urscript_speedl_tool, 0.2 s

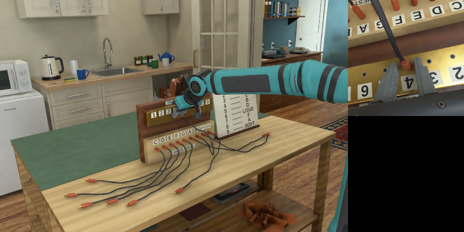R 1 374 1208, -42 69 58, -81 0 -59, 26. Base. Camera 568, -1 30 95, 100 4 0

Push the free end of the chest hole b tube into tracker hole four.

speedl(in_tool([-0.001, 0.004, -0.004, 0.01, 0.02, -0.01]), a=5)
rq_move(196)
set_base([0.000, 0.000, 0.00])
